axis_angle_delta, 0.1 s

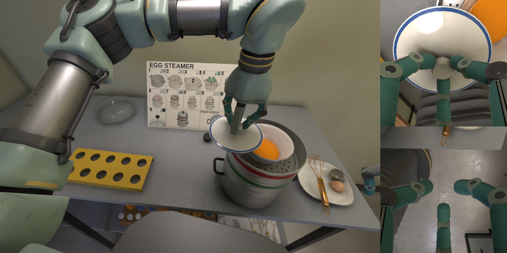R 350 -346 217, 0 0 -100, -36 -93 0, 30, tips 0 -23 146, 20 12 146, -20 12 146. L 429 -25 281, -1 0 -100, 28 -96 0, 22, tips 0 17 146, 17 -10 146, -17 -10 146. Base. Head 14 44. Camera 105 18 571, 69 17 -70, 24 -97 0

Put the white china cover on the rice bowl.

right position: 0.0 0.0 0.0; gripper: 3.0; thumb: 0.0 0.0 0.0; index: 0.0 0.0 0.0; middle: 0.0 0.0 0.0
left position: 1.1 -6.2 0.6; rotation: -0.74 -0.67 0.00 0.5; gripper: 0.7; thumb: 0.0 -1.4 -0.7; index: -2.0 1.1 -1.1; middle: 1.9 1.1 -1.1
base: 0.0 0.0 0.0
